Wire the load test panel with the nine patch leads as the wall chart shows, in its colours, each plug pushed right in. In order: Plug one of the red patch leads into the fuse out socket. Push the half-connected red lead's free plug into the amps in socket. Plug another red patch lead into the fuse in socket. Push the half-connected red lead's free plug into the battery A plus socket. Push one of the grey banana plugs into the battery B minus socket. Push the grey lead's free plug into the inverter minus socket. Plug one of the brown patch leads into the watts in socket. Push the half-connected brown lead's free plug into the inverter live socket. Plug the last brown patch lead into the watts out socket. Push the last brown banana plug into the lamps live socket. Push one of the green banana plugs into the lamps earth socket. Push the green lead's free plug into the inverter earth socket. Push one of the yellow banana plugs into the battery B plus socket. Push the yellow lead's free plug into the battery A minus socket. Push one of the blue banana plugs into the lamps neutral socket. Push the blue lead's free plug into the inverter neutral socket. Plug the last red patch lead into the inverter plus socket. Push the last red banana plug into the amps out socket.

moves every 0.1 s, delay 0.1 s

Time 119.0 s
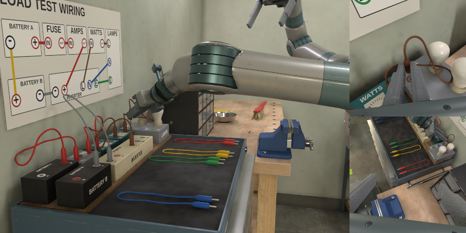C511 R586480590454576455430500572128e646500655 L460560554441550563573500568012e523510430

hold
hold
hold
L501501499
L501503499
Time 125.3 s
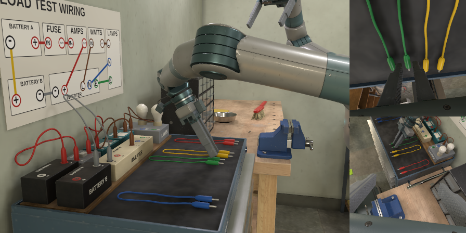C511 R586480590454576455430500572128e646500655 L531580500548586487525501597022e525502430

hold
hold
hold
L501500499500500500479
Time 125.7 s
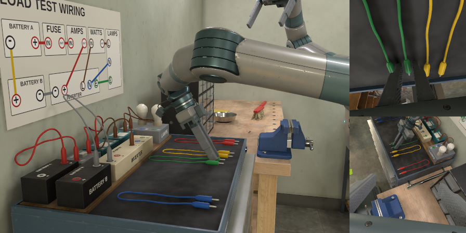C511 R586480590454576455430500572128e646500655 L531583500548587487525501597022e524503430

hold
hold
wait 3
L501496499
L500491499501500501500
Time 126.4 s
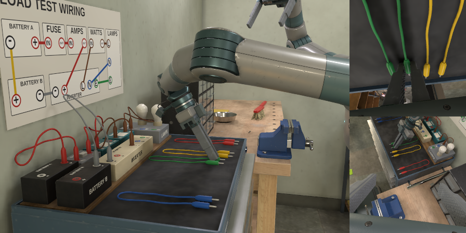C511 R586480590454576455430500572128e646500655 L531583500548586487525501597012e524503430

L497485501501501503500
L494480504502502506500
L488477509503505512500
L483475513505507517500
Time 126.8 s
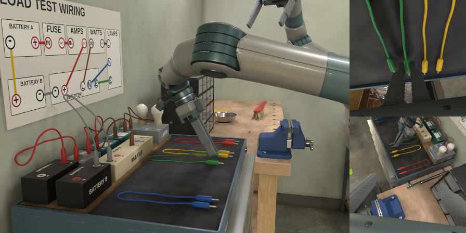C511 R586480590454576455430500572128e646500655 L529578501545589487526501597012e525501430

L477476519508509522500
L473479523510510526500e510469503
L469481525512511529500
L467481527513511530500
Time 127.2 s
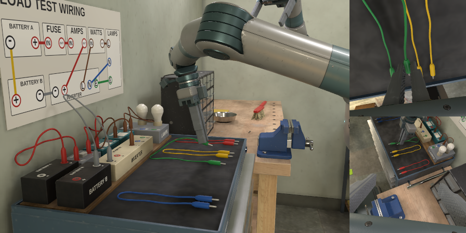C511 R586480590454576455430500572128e646500655 L521571508519598492536501593012e528491431

L467480528514512530500
L467479529515512529500
L468479529517512529500
L468479530518512528500
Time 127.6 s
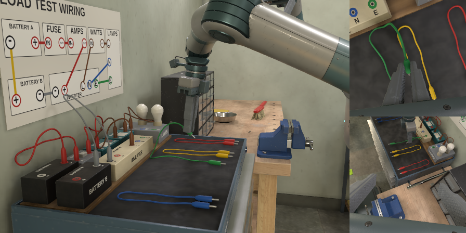C511 R586480590454576455430500572128e646500655 L510564518484598508548501588012e531483430

L469481531519512528500
L469484532519512527500e499506486
L470487533521512526500e495515486
L470491533521512525500
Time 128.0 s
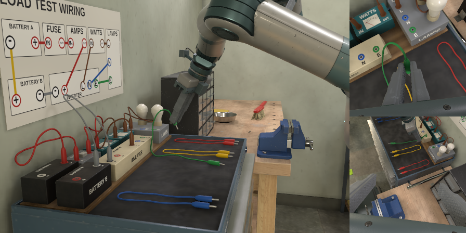C511 R586480590454576455430500572128e646500655 L499558529457584531560501580012e532482425

L471494533521511523500
L471498532519510520500
L474501529516508516500
L477505525513506512500e488541501
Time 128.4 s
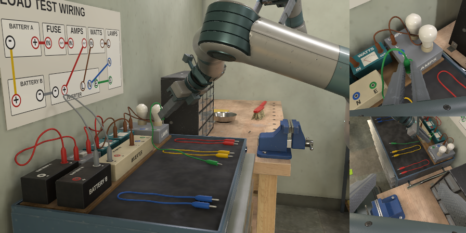C511 R586480590454576455430500572128e646500655 L488557541443561555570501572012e529492421

L483508519508504508500e491532505
L488509513505502504500e494522507
L493508507
L496505503
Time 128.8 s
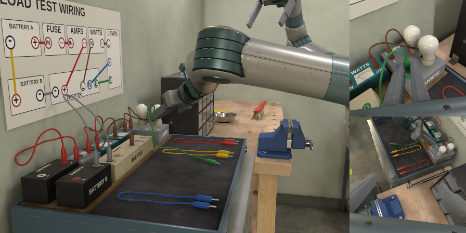C511 R586480590454576455430500572128e646500655 L482559547441551563573500568012e525503422

L498503500
hold
hold
hold
L501501499
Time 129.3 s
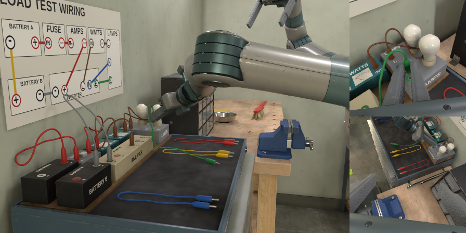C511 R586480590454576455430500572128e646500655 L481561548441551563573500568012e525505423

L501503498
L501506498
L501508498
L501510499
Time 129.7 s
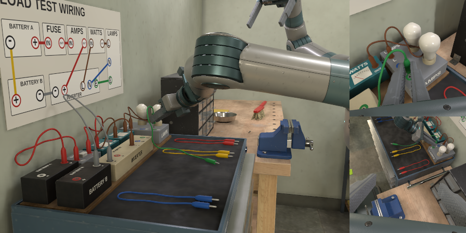C511 R586480590454576455430500572128e646500655 L481562548441551563573500568012e525506423

L501512499
L501514499
L501515499
L501515499e498510503
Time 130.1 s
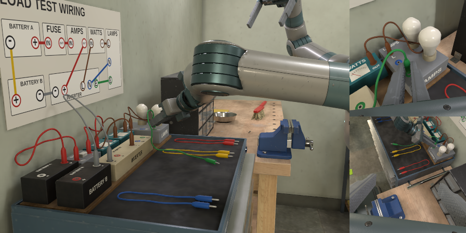C511 R587480590454576455430500572128e646500655 L482566548440550563573500569012e524510423

L501514499e499505504
Le499503503
L500508499
L500503499
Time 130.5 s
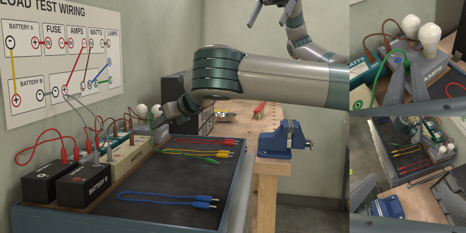C511 R587480590454576455430500572128e646500655 L482567548440549563573500569012e524512423

L501499499
L501497499
hold
hold
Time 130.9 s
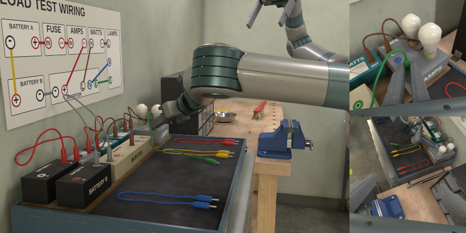C511 R586480590454576455430500572128e646500655 L481567548441551563573500569012e524511423

hold
L501497499500500500514
L501497499500500500510
L501498498
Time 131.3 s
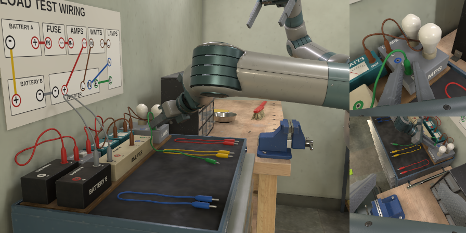C511 R586480590454576455430500572128e646500655 L481567548441551563573500568026e524510423

hold
L501499497
L503496496
L507491492
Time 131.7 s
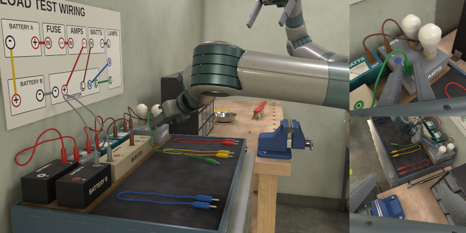C511 R586480590454576455430500572128e646500655 L482567548441551563573500569022e524510423

L511486488499500499500e504485491
L516484482497500497500e507473489
L520484477493500494500e510462490
L524488472488500490500
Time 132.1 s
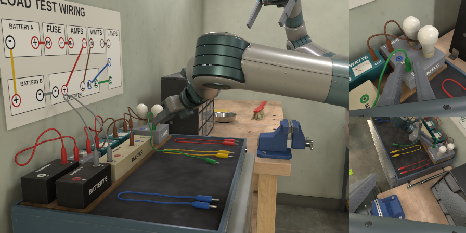C511 R586480590454576455430500572128e646500655 L485563544442553562573500568022e525506420

L527493468484500485500
L528498466480500482500
L530502465478500479500
L531503465476500478500
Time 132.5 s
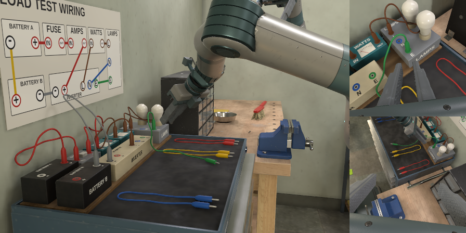C511 R586480590454576455430500572128e646500655 L494561533452572550573501569022e530490418

L531504464475500477500
L532504464475500477500
L533503463475500476500e503488521
L533502463475500476500
